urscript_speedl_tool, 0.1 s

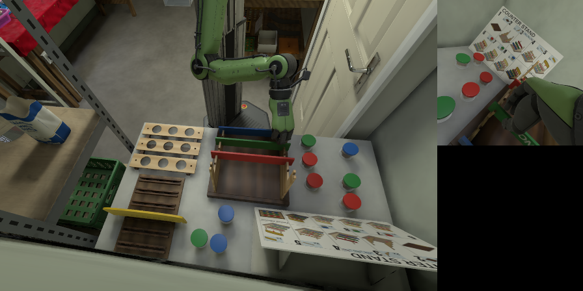R 171 599 397, -2 100 2, 6 2 -100, 16, tips 15 31 124, 24 62 125, 6 62 125, -10 40 66. Base. Camera 741, -5 85 52, 100 6 0

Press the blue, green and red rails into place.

speedl(in_tool([0.000, 0.000, 0.000, 0.00, 0.00, 0.00]), a=5)
rq_move(214)
set_thumb([0.000, 0.000, 0.000])
set_index([0.000, 0.000, 0.000])
set_middle([0.000, 0.000, 0.000])
set_ring([0.000, 0.000, 0.000])
set_base([0.000, 0.000, 0.00])
